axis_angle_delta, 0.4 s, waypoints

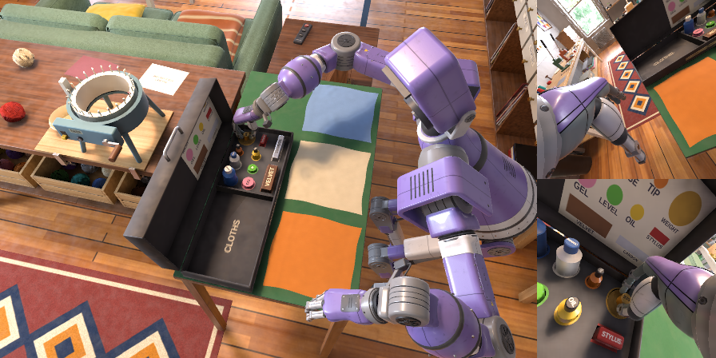R 677 -111 46, 0 0 -100, 100 -9 1, 20, tips 16 29 124, 24 63 125, 6 64 125, -11 43 55. L 325 482 208, 0 0 -100, -100 0 0, 96, tips 15 12 123, 21 -106 124, 4 -106 125, -13 -107 122. Base. Camera 401 717 1096, 13 -53 -84, -98 -18 -4

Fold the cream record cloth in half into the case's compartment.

right position: 0.0 0.0 0.0; gripper: 2.7; thumb: -0.1 -0.3 0.0; index: 0.0 0.4 0.0; middle: 0.1 0.4 0.0; ring: 0.1 -0.3 0.9
left position: 0.0 0.0 0.0
base: 0.0 0.0 0.0
